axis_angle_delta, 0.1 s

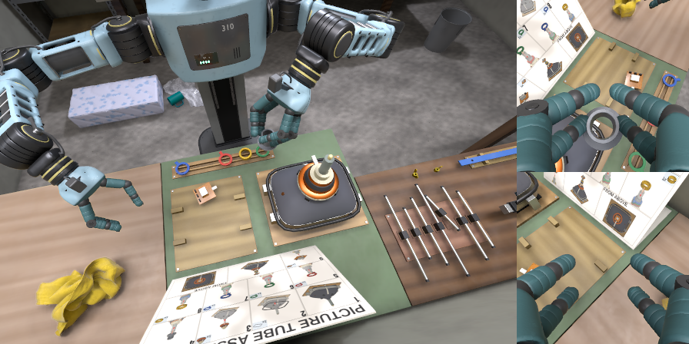R 536 -316 203, 53 47 -70, 67 -75 0, 50, tips 19 -33 131, 19 33 131, -19 33 131, -19 -33 131. L 487 32 297, 32 -63 -71, -89 -45 0, 8, tips 19 13 128, 19 -10 128, -19 -20 131, -19 20 130. Base. Camera 769 -53 723, -43 11 -90, 27 96 -2

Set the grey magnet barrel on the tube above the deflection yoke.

right position: 0.0 0.0 0.0; gripper: 5.0; thumb: 0.0 0.0 0.0; index: 0.0 0.0 -0.1; middle: 0.0 0.1 0.0; ring: 0.0 -0.1 0.0
left position: 3.6 5.4 3.5; rotation: 0.49 -0.58 0.65 0.2; gripper: 0.8; thumb: 0.0 0.0 0.0; index: 0.0 0.0 0.0; middle: 0.0 1.1 -0.4; ring: 0.0 -1.2 -0.4
